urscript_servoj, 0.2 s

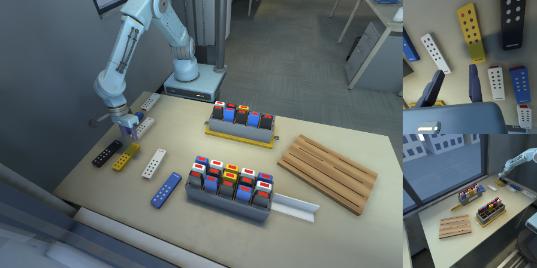R joints -10 40 -19 92 -136 -43 -4, 667 6 106, 29 11 -95, -18 -97 -17, 50. Torso joints 466. Base. Camera 999 465 624, -61 -26 -75, -33 94 -5
servoj([-0.1816, 0.6923, -0.3229, 1.6142, -2.3802, -0.7477, -0.0665])
rq_move(78)
set_torso([0.466])
set_base([0.000, 0.000, 0.0000])

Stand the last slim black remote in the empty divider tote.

servoj([-0.1037, 0.8124, -0.3526, 1.3880, -2.3904, -0.9724, 0.0143])
